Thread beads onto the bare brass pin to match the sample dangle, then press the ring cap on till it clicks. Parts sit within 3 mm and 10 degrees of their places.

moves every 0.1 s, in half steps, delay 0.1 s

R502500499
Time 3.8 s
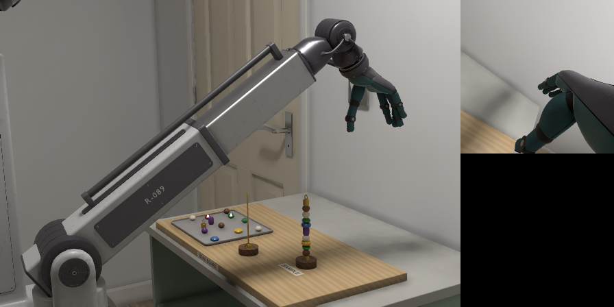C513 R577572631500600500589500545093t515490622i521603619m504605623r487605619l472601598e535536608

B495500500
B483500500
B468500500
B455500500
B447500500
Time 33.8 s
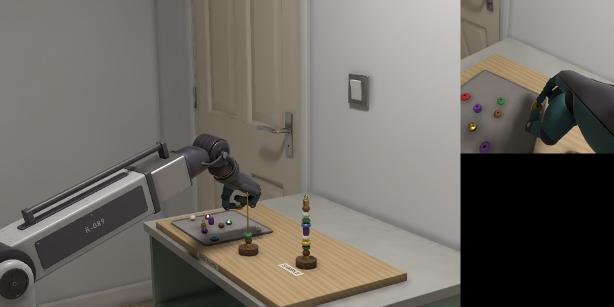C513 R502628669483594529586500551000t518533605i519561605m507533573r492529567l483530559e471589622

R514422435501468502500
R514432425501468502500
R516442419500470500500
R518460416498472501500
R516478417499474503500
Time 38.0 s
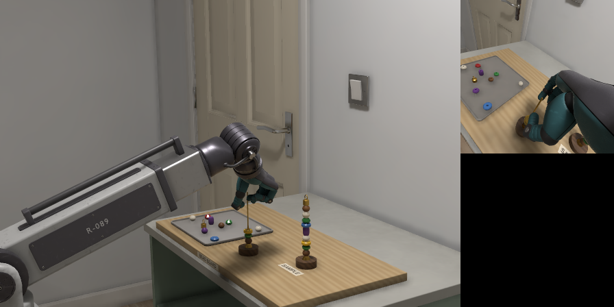C513 R507616641476594525571500570011t518526605i518569606m506535583r491531575l482531567e481579596

R509444560501534502500m500501503r500500502
R513488584500534500500r500500502l500501502
R515528592500532500500m500501502l500501502
R515558588500532500500
R514572579500534500500
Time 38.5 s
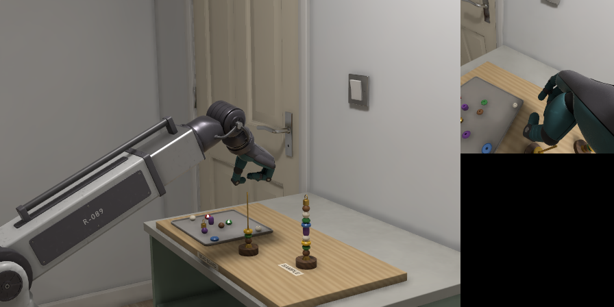C513 R510615661484594530589501546011t518526604i518569606m506536587r491531578l482532570e477578616

R511584566502534499500
R510592557502534499500
R507594545500532500500
R504588533499528498500
R503570520499518498500
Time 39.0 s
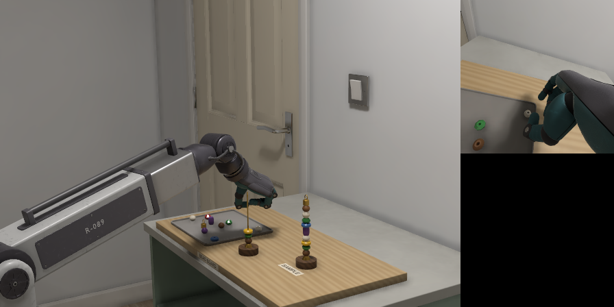C513 R512637675493594533598501519012t518526604i518569606m506536587r491531578l482532570e472596632

R503548508
R503524501500502500500
hold
hold
hold
R509514499502496499500t500504500i500496499
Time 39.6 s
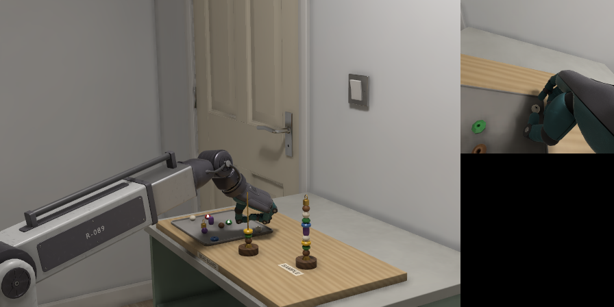C513 R512644676494594533599500515012t518526604i518569606m506536587r491531578l482532570e471602634

R516528499502494499500t500505500i501495499
R514530500i501495499
R507522500501498502500i501495499
R502514499t500502500i500495499
Rt500502500i500495499
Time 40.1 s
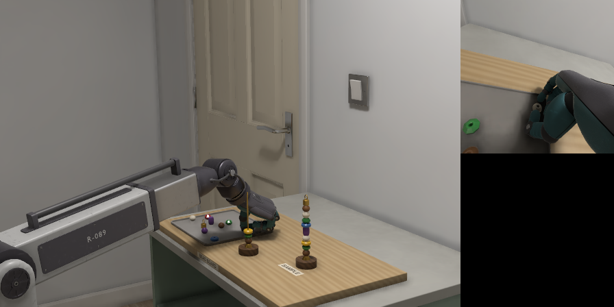C513 R514649676493594534598500518003t518531604i519563604m506536587r491531578l482532570e473607633

Rt500503500i500496499
Rt500499500i500499500
Rt500501499i500498499m500499498r500499497l501500499
Rm500498496r500499496l501499496
Rt500503499i500497499m500498496r500499496
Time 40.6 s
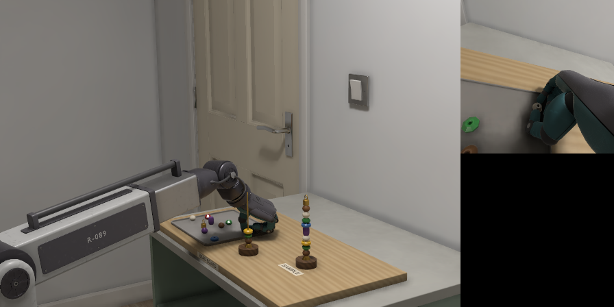C513 R514650676493594534598500518000t517532604i519559604m506536586r491531577l482532569e473607633

Rm500498496r500499496l501499496
Rt500503499m500499496r500499496l501500497
Ri501497498m500499496r500499496
Rr500500496l501500499
R502498499m500500497
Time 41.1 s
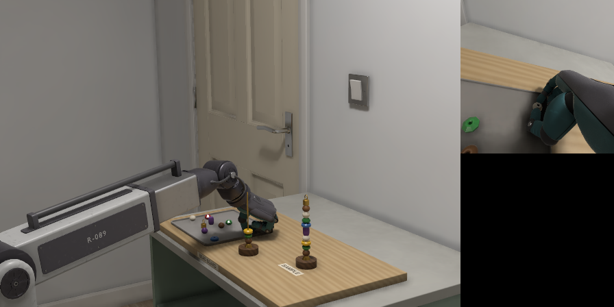C513 R514650676493594534598500518000t517534604i519560604m507533579r492529571l483531563e473607633

hold
R502496499
R502492499
R502482499
R501468497500498500500
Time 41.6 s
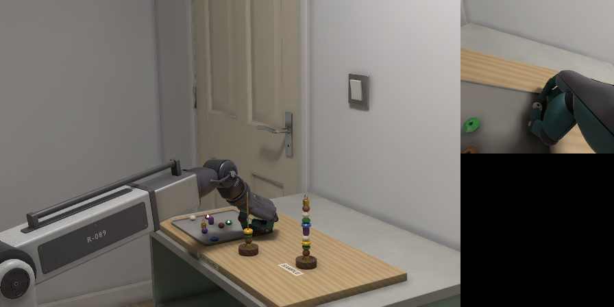C513 R514648676493594534598500518000t517535604i519560604m507534577r492530570l483531563e473605633

R502448492500490500500
R500430486500480500500
R500422477500472500500
R496422467500468500500
R495426458500466500500
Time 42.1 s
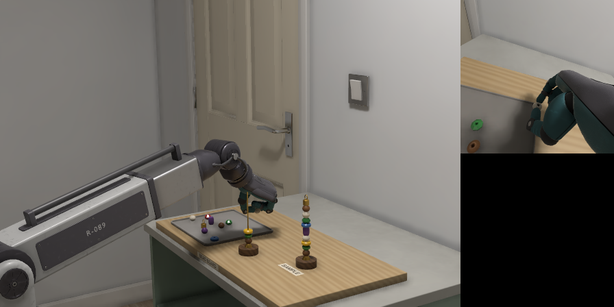C513 R513632673489594532594500533000t517535604i519560604m507534577r492530570l483531563e477591626

R494430452500466500500
R493436443500466500500
R491442437501464502500
R490450431501464502500
R489458426500466500500
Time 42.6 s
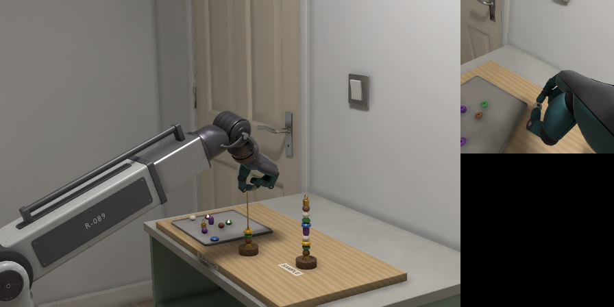C513 R510615659480594528579499561000t517535604i519560604m507534577r492530570l483531563e482577610

R488474425498468501500
R488486428499470503500
R491498444499478503500
R494506461
R499508479
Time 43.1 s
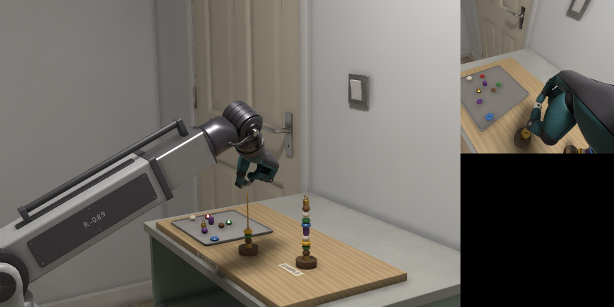C513 R507610642474594522562499578000t517535604i519560604m507534577r492530570l483531563e485575596

hold
hold
hold
hold
R502504499t501501499r500500498l501500500
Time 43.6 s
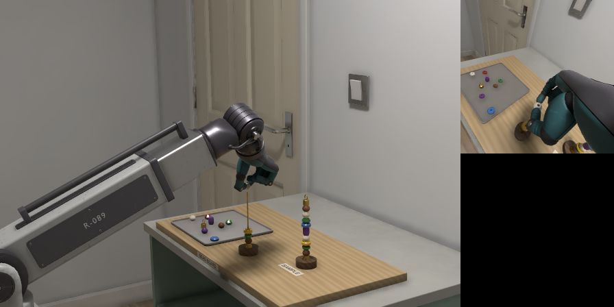C513 R507611640474594521562500578000t517535604i519560604m507534577r492530570l483531563e485575596

R502506499
R504508500
R503510501
R502512499
R502512499
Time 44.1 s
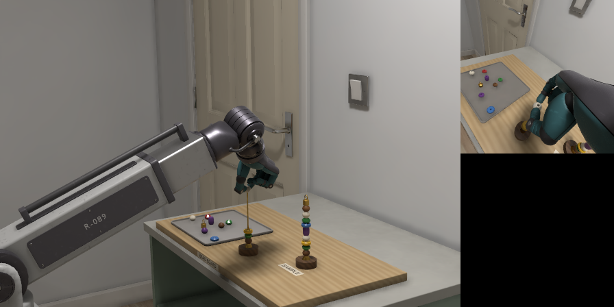C513 R507613640473594521562500578000t518534604i519560604m507534577r492530570l483531562e485577596

R502520499
R502530499
R502548499
R502564499
R502572499
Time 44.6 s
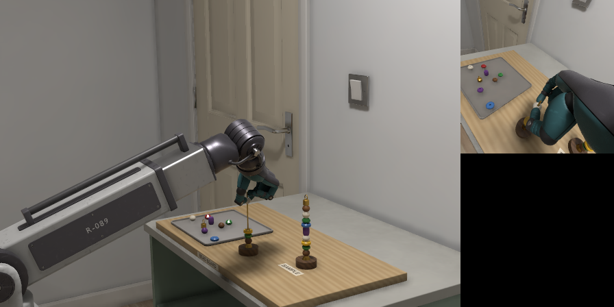C513 R507623640473594521562500578000t518534604i519560604m507534577r492530570l483531562e484585595

R502568499
R502552499
R502534499
R502516499
hold
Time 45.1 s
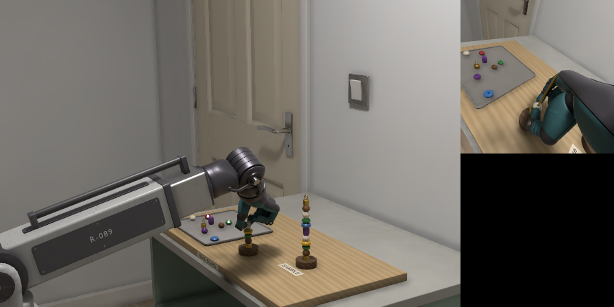C513 R507635640473594522562500578000t518534604i519560604m507534577r492530570l483531562e484595595

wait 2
R502502499t500501499i500498499r500500499
Rt500500499i500500499r500500501l500500501
Rt500499500i500501500r499500500l499500500
R502496499r500500499l500500499
R502486499t500498500i500501500r500500499l501500500
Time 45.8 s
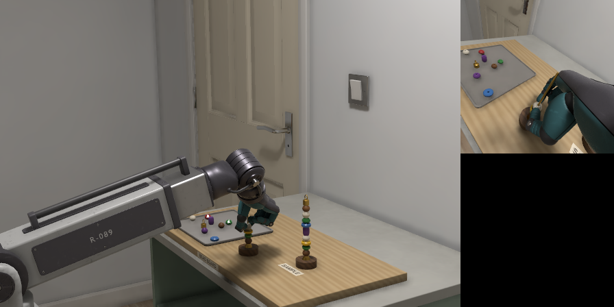C513 R507635640473594521562500578000t518534604i519561604m507534577r492530570l482531562e484595595

R502474499t500498500l501500500
R503450501500498500500t500495500i499505501m500500501r500500501l500500501
R501426502500496500500t500495501i499506501m500501504r500501503l500500502
R500408504500486500500t499497500m500502507l500501504
R496408512500478500500m500502507r499501503l500501505
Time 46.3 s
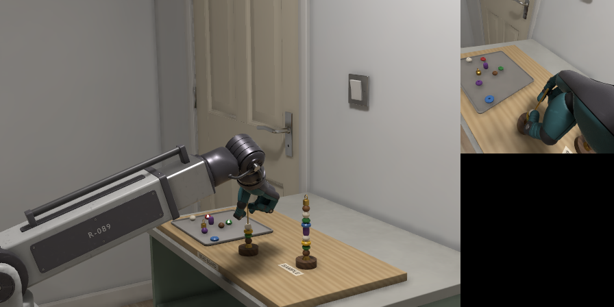C513 R507623640473594521561500579007t518528605i518567605m507534580r492530572l483531563e485583596

R483438541501474502500r499501503l500501504
R468476574501472502500m500501503r499501503
R460506594501472502500r500500502l500501502
R458522595501474502500r500500502l500501502
R460532591500474500500l500501502
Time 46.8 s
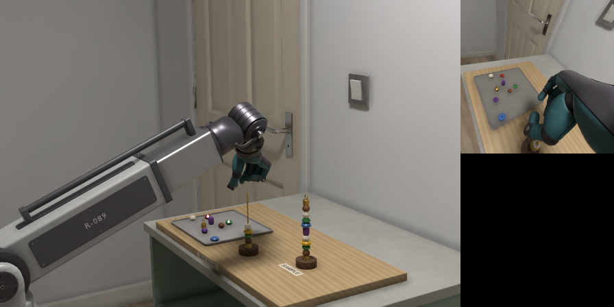C513 R499613656469594514540500592009t518528604i518568605m507536586r491531577l482532568e487577612

R461540588500474500500
R461548585501474502500l500500502
R464554582503472501500
R466562578503472501500
R468568574500474500500
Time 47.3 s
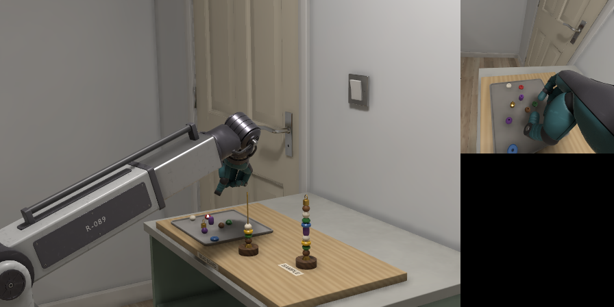C513 R489625678466594505516500599009t518528604i518568605m507536586r491531578l482532570e486587634

R473574562500476500500
R479572549503478501500
R488558529503486501500
R495540515
R499520503
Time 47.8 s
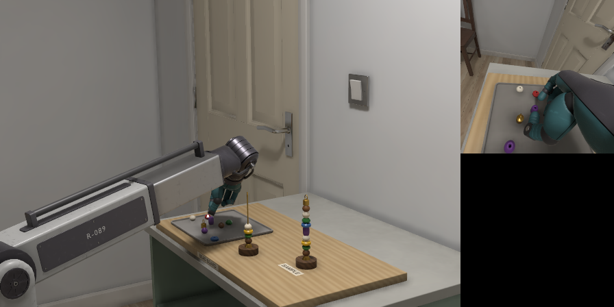C513 R483642691466594499498500600009t518528604i518568605m507536586r491531578l482532570e486601646

hold
R502500499
hold
R503502501t500502500i500498500
R503512505t500505500i500495500
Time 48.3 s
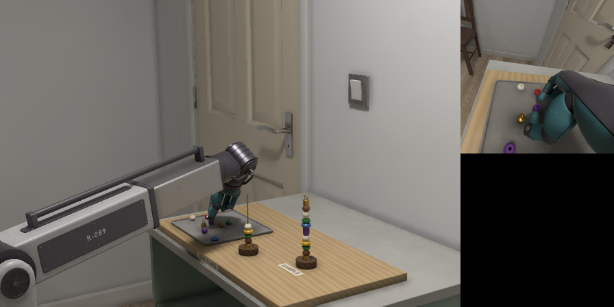C513 R483644692466594500499500600008t518528604i518567605m507536586r491531578l482532570e486602647

R504522510
R503524508i501495499
R502520503t500502500i501495499
R503512501i501495499
Rt500502500i500495499
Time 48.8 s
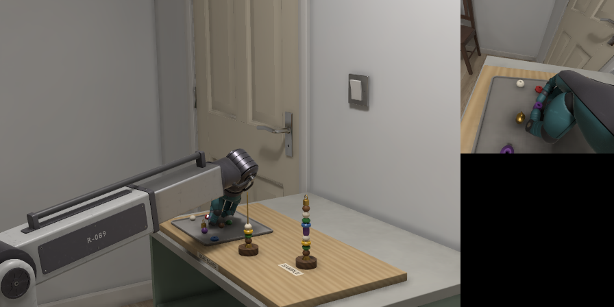C513 R483649693466594500499500600000t518533604i519560604m507536586r491531578l482532570e486606648

Rt500500499i500499499r500500499
Rt500501498i500499498m500499496r500499496l501499497
Rt500503498i500497498m500498496
Rm500498496r500499496l502499496
Rm500498496r500499496l501500497
Ri501496499m500499496r500499496l501500497
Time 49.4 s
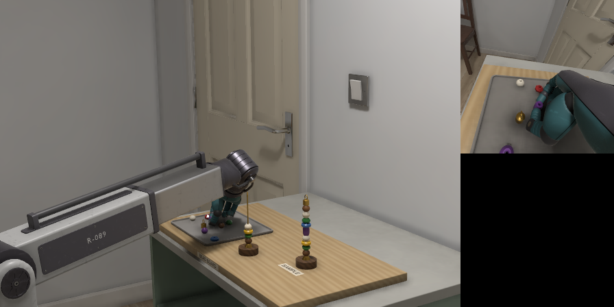C513 R483649693466594500499500600000t518534604i519559604m507534582r491530575l483531566e486606648

Rm500499496r500499496l501500498
hold
Rr500500497l501500499
hold
R502498499
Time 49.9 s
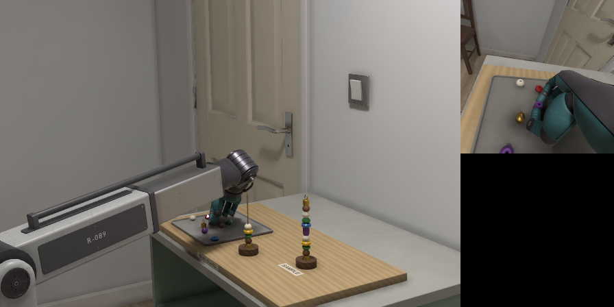C513 R483649693466594500499500600000t518535604i519559604m507533578r492530571l483531563e486606648

R502496499
R502492499
R503480498
R504466495500502500500
R506444487500506500500
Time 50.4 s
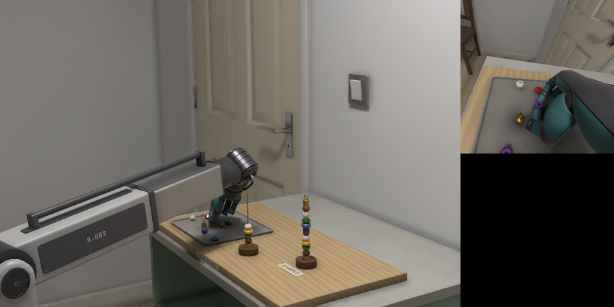C513 R483646693466594500499500600000t518535604i519559605m507533577r492530570l483531562e487602648

R510428478500512500500
R517420463500520500500
R523420450498526501500
R527426438499528503500
R532434430501530502500
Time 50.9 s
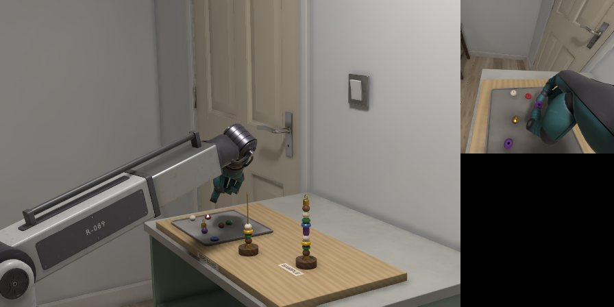C513 R487627685466594505515500599000t518535604i519559605m507533577r492530570l483531562e485586636

R533442425500530500500
R536448421500530500500
R537456416500528500500
R539464412498528501500
R541472411498528501500
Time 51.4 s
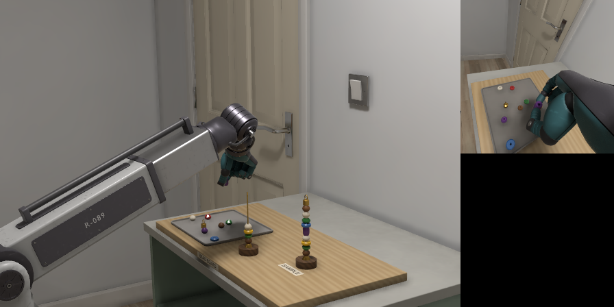C513 R496613665469594515541499591000t518535604i519559605m507533577r492530570l483531562e484576615

R541480411500528500500
R539490415500528500500
R535498424498524501500
R526504444497514499500
R519506462
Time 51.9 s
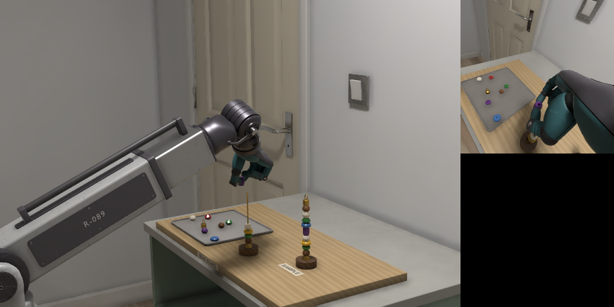C513 R505610644472594522562500579000t518535604i519559605m507533577r492530570l483531562e484574597

R512506481
hold
hold
hold
hold
R501502502
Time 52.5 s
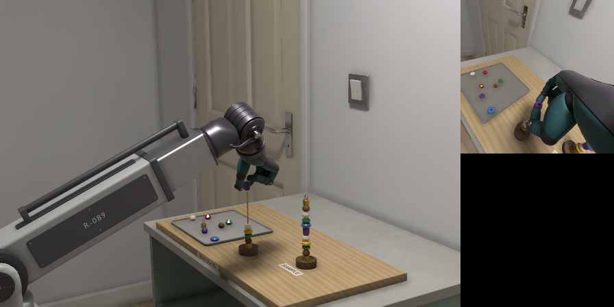C513 R507611640473594521562500578000t518535604i519559605m507533577r492530570l483531562e485575596

R501504502
R502508499
R502510499
R502510499
R502512499
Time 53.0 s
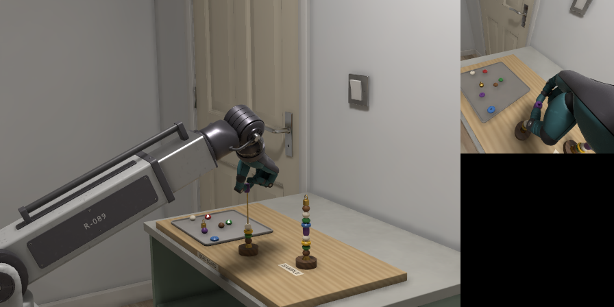C513 R507613640473594521562500578000t518535604i519559605m507533577r492530570l483531562e485576596

R502518499
R503526501
R503540501
R502554499
R502560499500502500500
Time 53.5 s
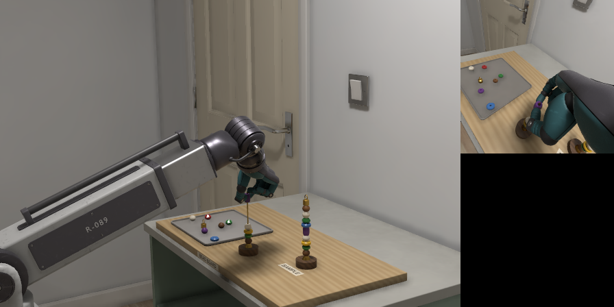C513 R507621640473594521562500578000t518535604i519559605m507533577r492530570l483531562e485584596

R502556499
R502544499
R502528499
R502514499t500501499i500496497r500500498
hold
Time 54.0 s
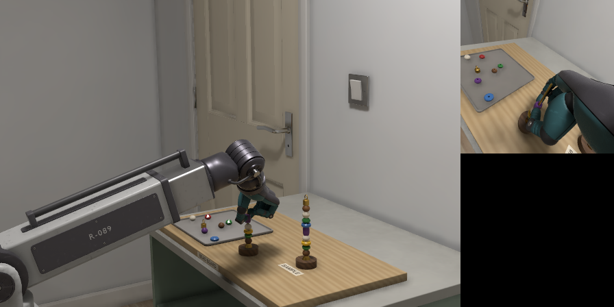C513 R507631640473594521563500578000t518534604i519559604m507533577r492530570l483531562e484592595

hold
hold
Rt500501500i500498499r500500499
R502502499t499500500i500500501r500500501l500500501
Rt500499500r499500500l500500501
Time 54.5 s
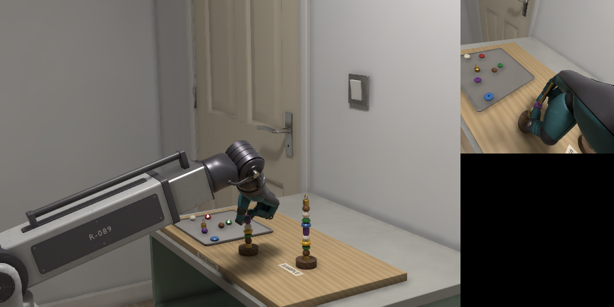C513 R507631640473594521563500578000t518534604i519560604m507533577r492530570l483531562e484592595

R502498499i500501500r500500499l501500500
R502486499t500498500r500500499l500500499
R502472499t500498500i500501499
R502450499t500494501i499505500m500500501r500500501l500500501
R501428502t500492500i499509501m500501503r500501503l500500504
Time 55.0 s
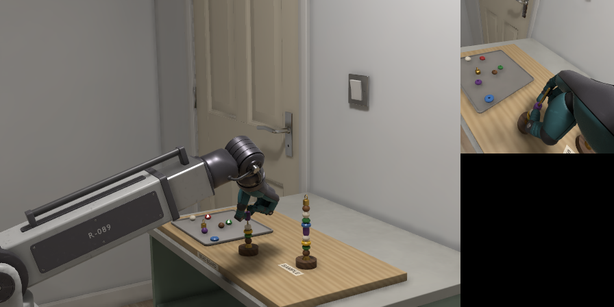C513 R507626640473594521563500578002t517530605i518562604m507533578r492530570l482531562e484587595

R494414509t500493501i499509501m500502505l500500505
R483418518t499497499m499503505r499501503l500500505
R460460534501504502500m499502506r499501503
R442510550501506502500t500500499r500501503l500501502
R436550556501508502500l500501502
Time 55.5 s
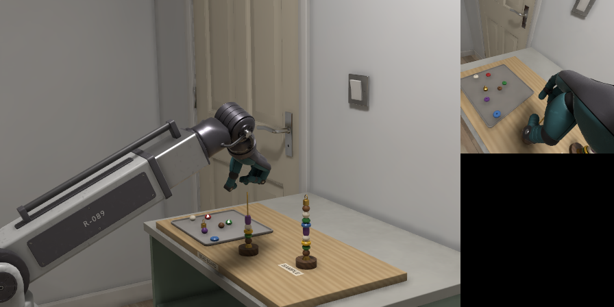C513 R499613647474594522565500576014t517524604i517571605m506536585r491531576l482531568e477577601

R445570551500508500500r500500502l500501502
R454582540500508500500l500501502
R462586533502508499500l500501502
R469588526503508501500
R477582519
